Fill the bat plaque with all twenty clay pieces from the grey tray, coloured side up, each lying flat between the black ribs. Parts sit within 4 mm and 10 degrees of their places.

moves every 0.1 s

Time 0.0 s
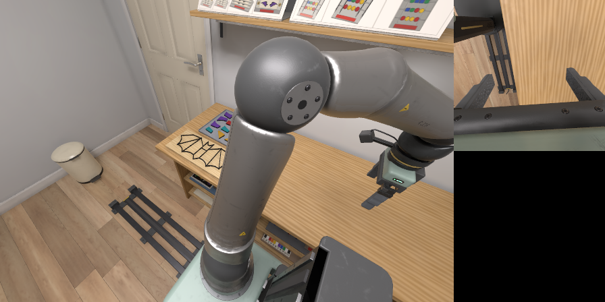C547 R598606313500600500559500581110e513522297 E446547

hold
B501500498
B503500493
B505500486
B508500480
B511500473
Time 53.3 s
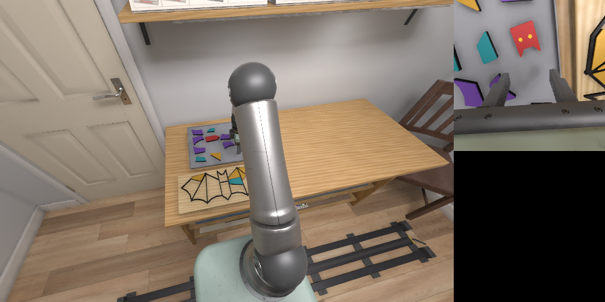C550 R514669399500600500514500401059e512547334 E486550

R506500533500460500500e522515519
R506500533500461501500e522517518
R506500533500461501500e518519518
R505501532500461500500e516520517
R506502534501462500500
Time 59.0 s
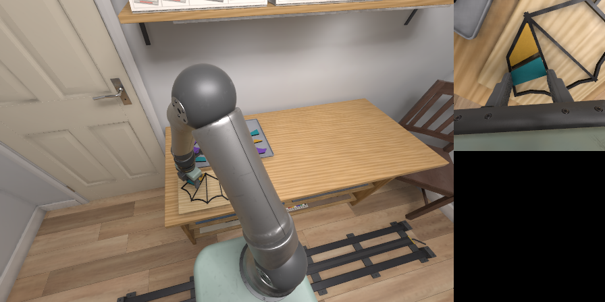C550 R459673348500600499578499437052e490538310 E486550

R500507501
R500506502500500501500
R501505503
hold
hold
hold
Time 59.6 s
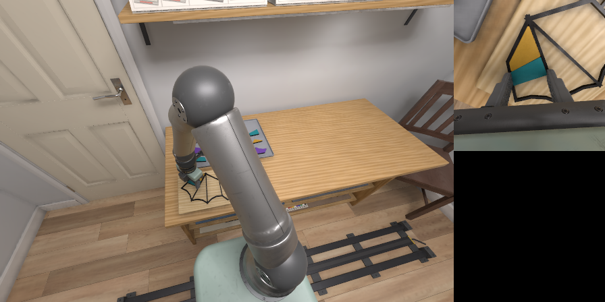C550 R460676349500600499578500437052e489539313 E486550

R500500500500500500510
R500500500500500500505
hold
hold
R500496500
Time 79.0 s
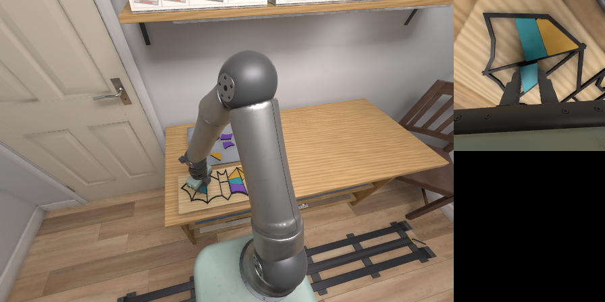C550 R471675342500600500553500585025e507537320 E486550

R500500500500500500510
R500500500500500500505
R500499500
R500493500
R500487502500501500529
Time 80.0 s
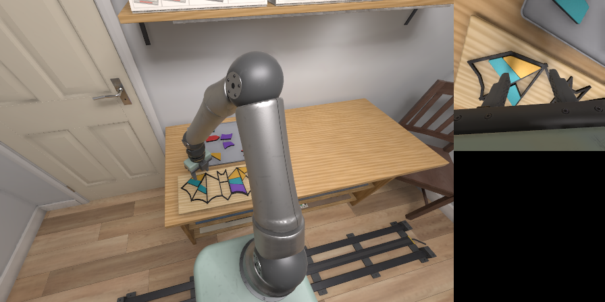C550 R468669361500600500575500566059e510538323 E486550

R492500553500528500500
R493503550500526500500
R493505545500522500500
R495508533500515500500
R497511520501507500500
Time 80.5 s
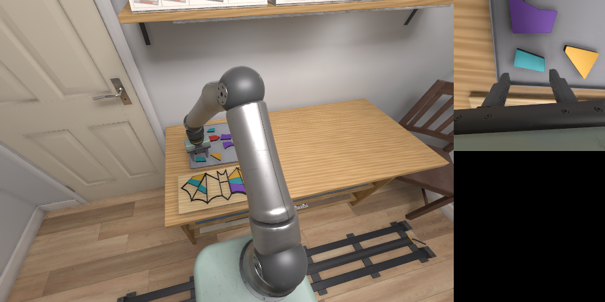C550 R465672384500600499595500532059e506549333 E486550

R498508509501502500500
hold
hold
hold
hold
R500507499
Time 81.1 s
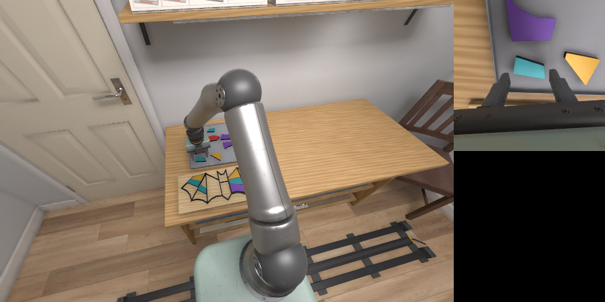C550 R465673385500600500595500531059e505551335 E486550

R500513499
R499512499
R500507500
hold
hold
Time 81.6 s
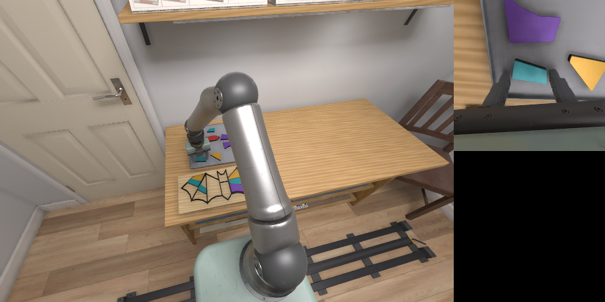C550 R465678385500600500595500531059e503553337 E486550

R500500500500500500460
R500500500500500500460
R500500500500500500490
R500500500500500500490
R500500500500500500490
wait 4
R500491500
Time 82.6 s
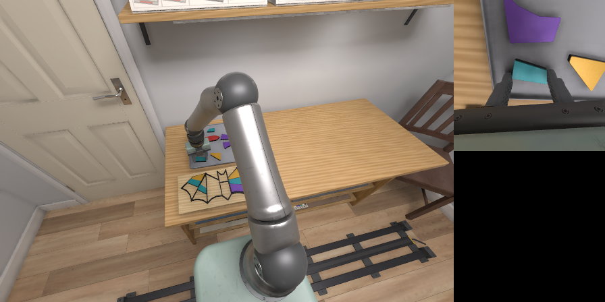C550 R465678385500600500595500531052e504553337 E486550

R502483499
R511480496500498500500
R522483492500495500500
R536488488500489500500
R546494485500484500500
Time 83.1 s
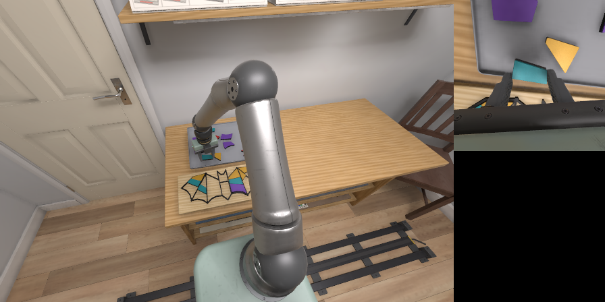C550 R477669381500600501591500542052e511545331 E486550

R551498483499481500500
R552499482499480500500
R553500483500480500500
R553500482500480500500
R552500482500480500500
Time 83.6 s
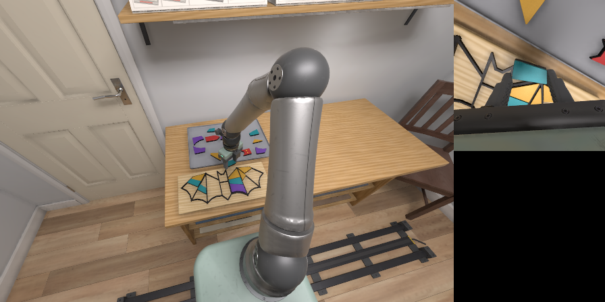C550 R506669371499600500568500573052e530537325 E486550

R551500483500481499500e534493486
R548501484500484499500e531495488
R542502486500487500500e525496489
R531506490499492500500
R520508493
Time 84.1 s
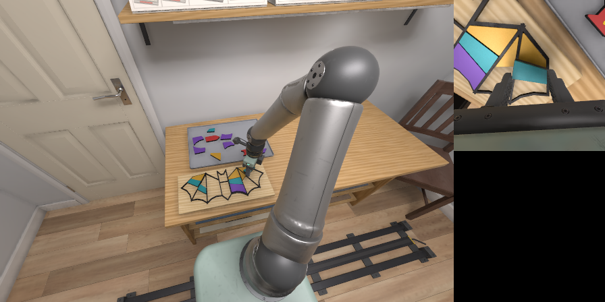C550 R527670364500600500549500587052e545535319 E486550

R510505497500499500500
R503502499
hold
hold
hold
R500502500
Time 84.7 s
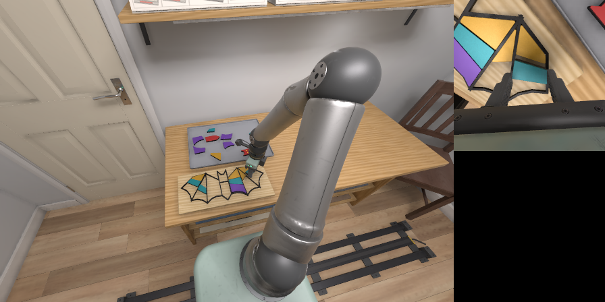C550 R529672363500600500548500588052e546535319 E486550

R500505500
R500507500
R500507500
R499506501
R498505502
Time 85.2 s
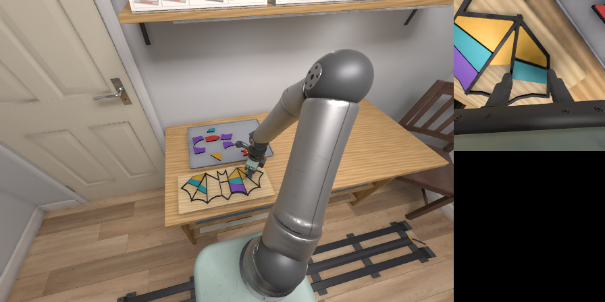C550 R529675363500600500548500588052e546537322 E486550

R498503501
hold
hold
R500501500500500500510
R500501500500500499505
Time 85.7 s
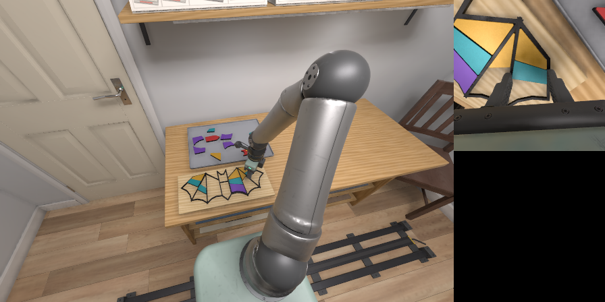C550 R529676363500600500548500588062e545538322 E486550

hold
R500500500500500500500
R500498500
R500492500
R499487502500500500511
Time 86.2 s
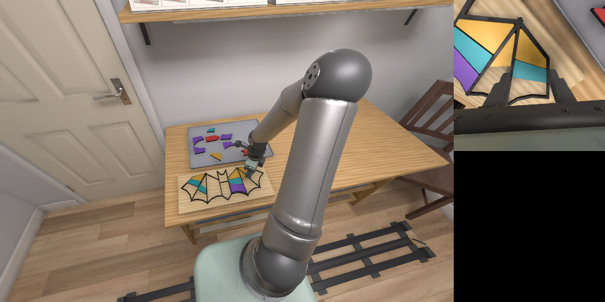C550 R529674363500600500548500588057e545537321 E486550

R491486508500501500500
R480489517500502500500
R470493525500505500500
R463497531500509500500
R459499535500511500500
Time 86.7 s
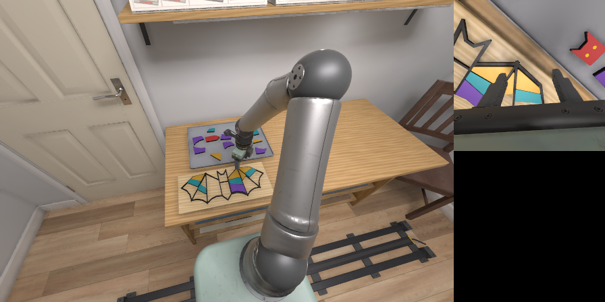C550 R516669374500600500555500584068e539538324 E486550

R457500536500512500500
R457500536500513500500
R457500536500513500500
R457500536500513500500
R457501537501513500500
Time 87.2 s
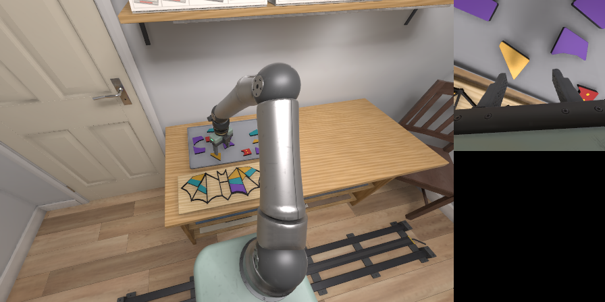C550 R490669396500600499575500566068e525549337 E486550

R457501537501512501500
R458500536501512501500
R457500536501513500500e473532518
R457501536500513500500
R461502534500510500500
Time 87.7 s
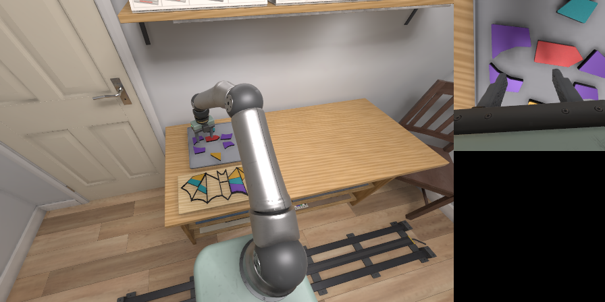C550 R467669416500600499589500546068e510566347 E486550

R465504530501507500500
R474509522501504500500
R484512514501502500500
R493508507
hold
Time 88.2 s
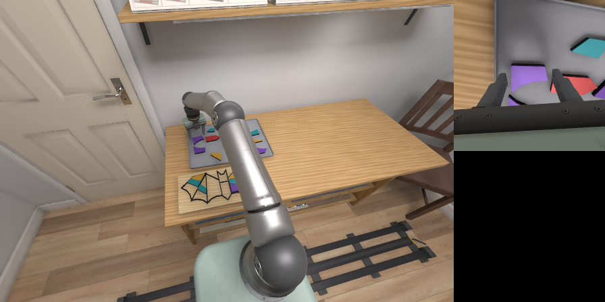C550 R457673425500600500591500541068e500582352 E486550

hold
hold
hold
R499506500
R499512500
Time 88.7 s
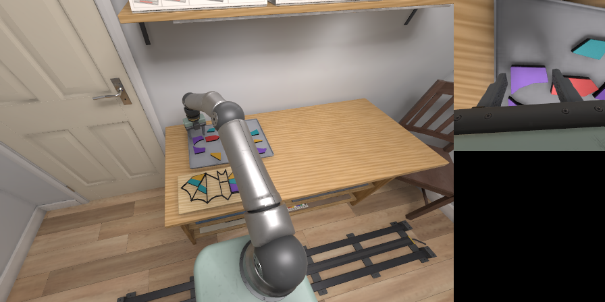C550 R457674425500600500591500541068e499582352 E486550

R499512499
R500508500
hold
R500501500
R500499500500500500460
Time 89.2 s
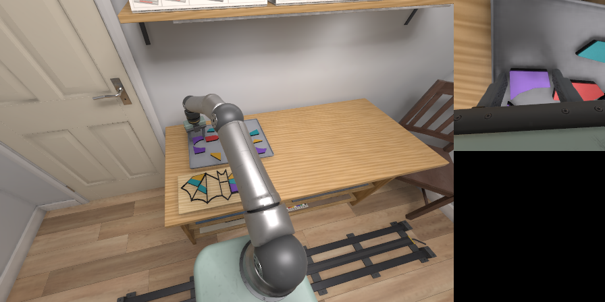C550 R457678425500600500591500541068e499584353 E486550

R500500500500500500460
R500500500500500500460
R500500500500500500490
R500500500500500500490
R500500500500500500490
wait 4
R500491500
R501483499
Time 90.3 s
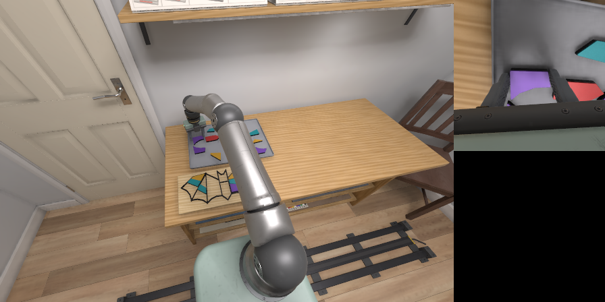C550 R457676425500600500591500541060e499583353 E486550

R510480491500499500500
R520483482500498500500
R532487474500496501500
R540493467499493500500
R544497463499491500500
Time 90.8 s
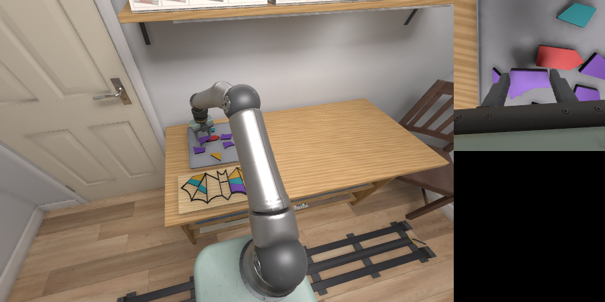C550 R470669414500600501588500547060e510564346 E486550

R545499462499490500500
R546500462499490499500
R545500462500491499500
R545500462500491500500e530475480
R546500463499490500500
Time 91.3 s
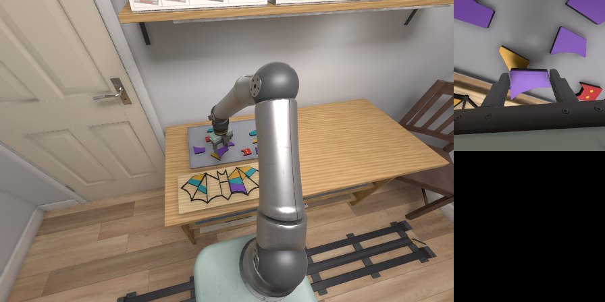C550 R495669392500600501578499562060e526547335 E486550

R545500463499490500500
R544500462500490500500
R545500462500491500500
R545500463499491499500
R542501466499492499500
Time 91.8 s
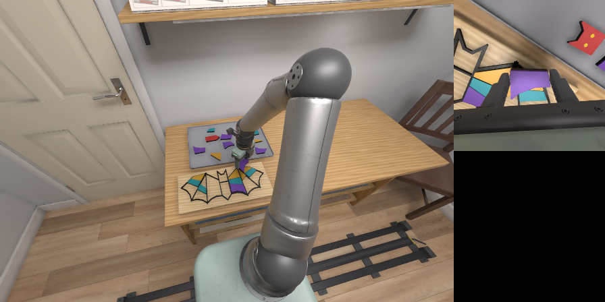C550 R517669373500600501567500574060e539536322 E486550

R537502469500494500500
R527505477
R518508485
R509506493
hold
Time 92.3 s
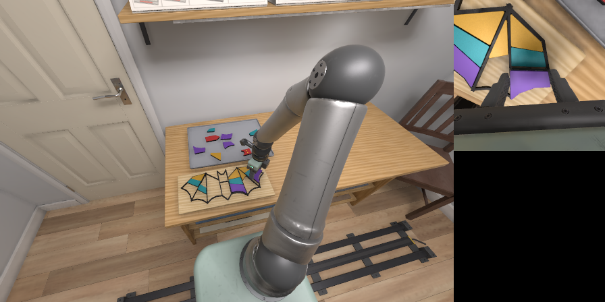C550 R533671360500600501561499579060e545534317 E486550

hold
R500500500
hold
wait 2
R500502500
R500505500499499500500
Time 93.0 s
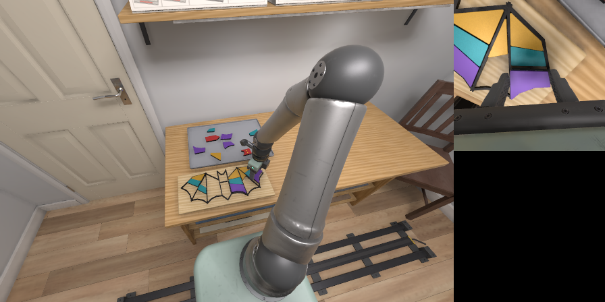C550 R533672360500600500561500579060e545534317 E486550

R500507500
R500507500
R500506499
R500505500
R500503500
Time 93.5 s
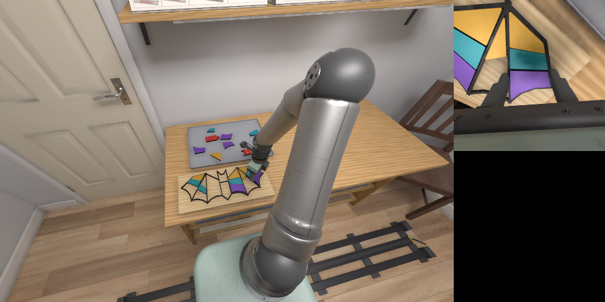C550 R533675360500600500560500580060e545536320 E486550

hold
R500500500
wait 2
R500500500500500500510
R500500500500500500505
hold
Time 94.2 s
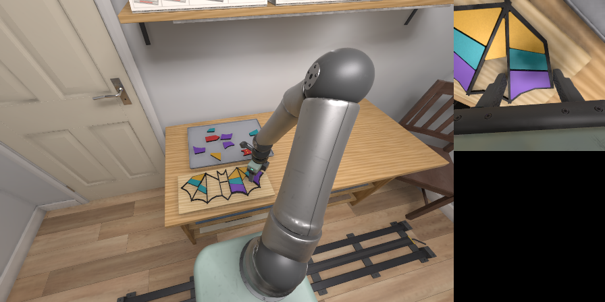C550 R533675360500600500560500580065e545536320 E486550

hold
R500496500
R500489500
R502486506500498500474
R506488517500495500500
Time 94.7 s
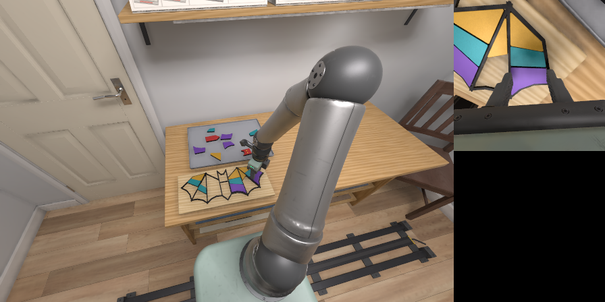C550 R533672360500600500560500580051e546535318 E486550

R510492530500489500500
R513496540500481500500
R516499547500476500500
R517500550500473500500
R516501549500474500500
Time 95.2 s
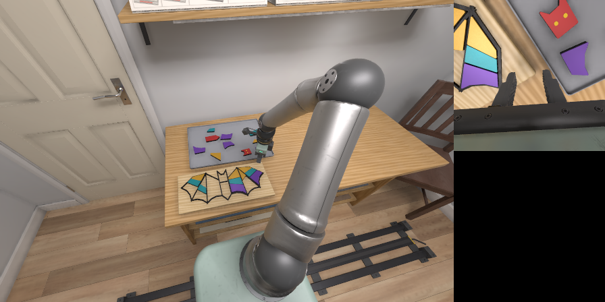C550 R541669383500600500526500596039e556543325 E486550

R515503545501477500500e522528520
R512506536501482500500
R509511525501490500500
R504510514500496500500
R501505505
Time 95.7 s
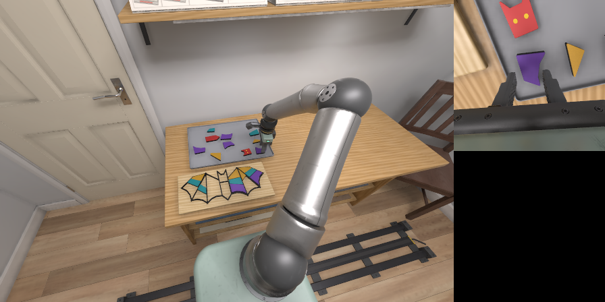C550 R546673400500600499499501600039e564556334 E486550

hold
R500500500
hold
hold
hold
R500507499
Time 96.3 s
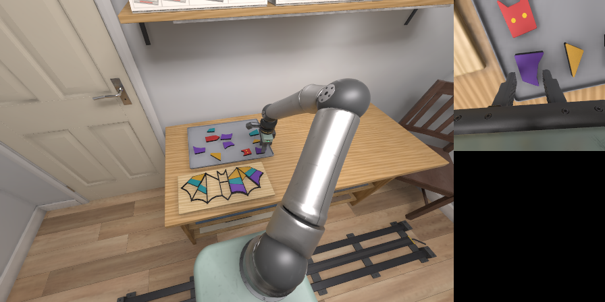C550 R547673401500600500499500600039e564556334 E486550

R500513499
R500511499
R500506500501500500500
R500504500
hold
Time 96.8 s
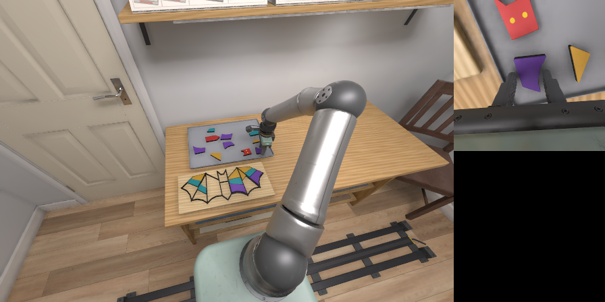C550 R546678400500600500499500600039e564558336 E486550

hold
R500500500500500500461
hold
hold
hold
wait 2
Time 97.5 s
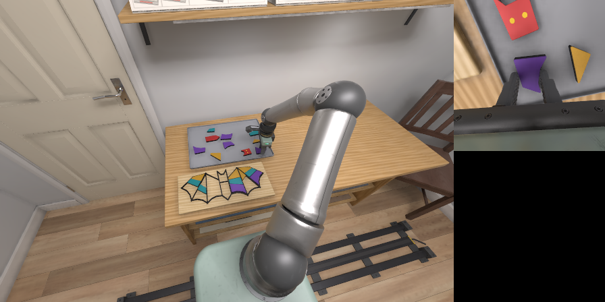C550 R546678400500600500499500600031e564558336 E486550

R500491500
R500482498500502500500
R496480487500510500500
R491483477500519500500
R489488473499529500500
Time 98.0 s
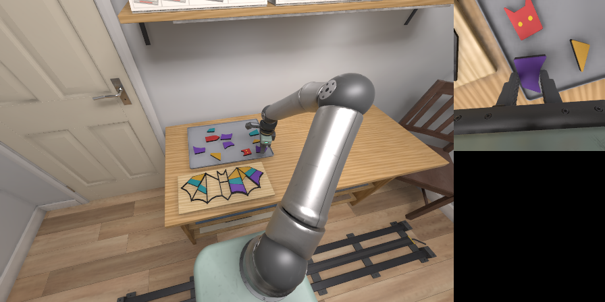C550 R545670395500600501514499599031e561550330 E486550

R489494472499537500500
R488498472500539500500
R489499472500540500500
R490500472500540500500
R489500472499540500500
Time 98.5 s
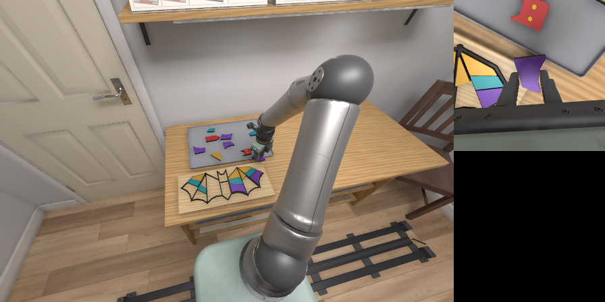C550 R538669379500600501577499563031e548539323 E486550

R488500472499540500500
R489500472500540500500
R489500471500540500500
R489500471500540500500
R489500472500540500500
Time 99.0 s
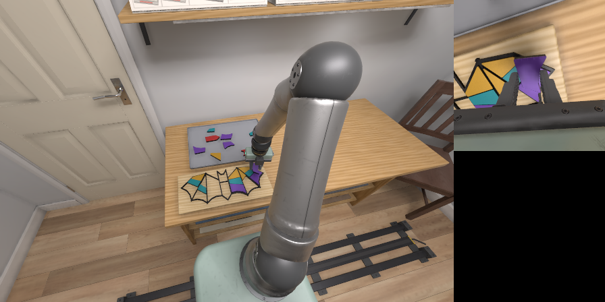C550 R532669364500600500600500491031e536533317 E486550

R489500472500540500500
R488501471499540500500
R488502470499537500500
R490505473500526500500
R493508479500514500500
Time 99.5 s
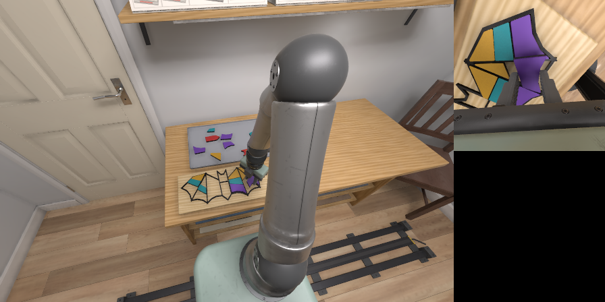C550 R526670348501600500572500430031e526529311 E486550

R496506489
hold
R500500500500500500500
hold
hold
R499502500
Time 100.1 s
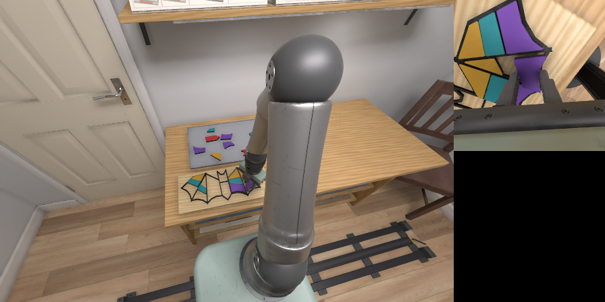C550 R525672345501600500568499427031e525529311 E486550

R499505500500501501500
R500507500
R500507500
R500506500
R500505500
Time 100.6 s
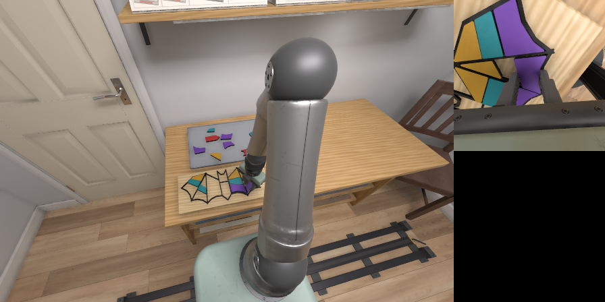C550 R524675345500600500567500426031e526531315 E486550

hold
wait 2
R500500500
R500498500501500499500
R500496500503500497500
R500497499505499495500
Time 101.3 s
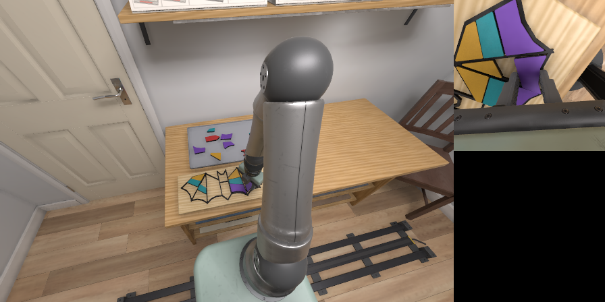C550 R525674345503600503567500426031e523530314 E486550

R500500499503499496500
R500502501501500498500
R500504501
R500504500
hold
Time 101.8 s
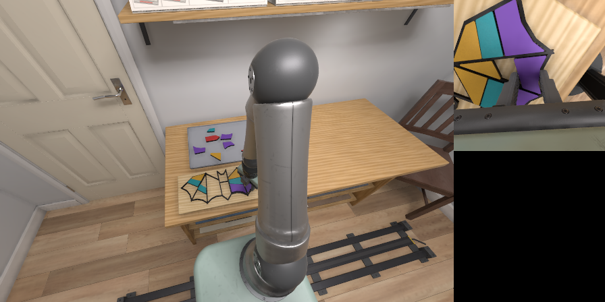C550 R525676345506600505568500427031e519531314 E486550

hold
hold
R500500500500500500510
R500500500500500500505
hold
hold
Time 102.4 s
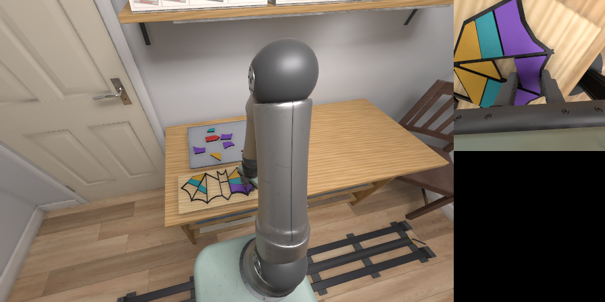C550 R525675345506600505568500427036e519531314 E486550

R500496500
R500489500
R497486505500499500525
R491488516500498500500
R485492529500494500500e501502504
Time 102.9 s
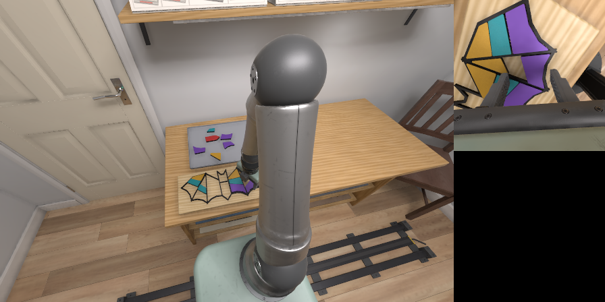C550 R524671347506600505569500427061e519529310 E486550

R480495540499487501500e501508514
R477498547499482501500e499512521
R474500549499478501500e500515525
R474500549499476501500e501517527
R474500550499475501500e501519527
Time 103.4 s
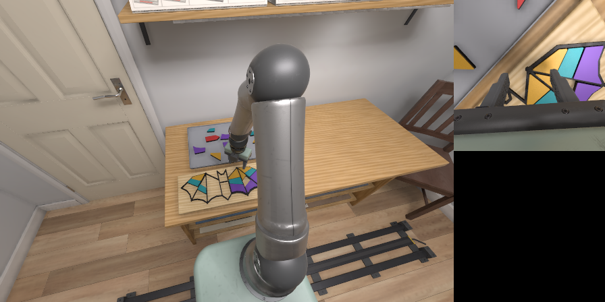C550 R510669373503600504590499456061e519536321 E486550

R473500550500475501500e501521528
R474500550500476501500
R474500550499476500500
R474501550499476500500
R474501550499475500500
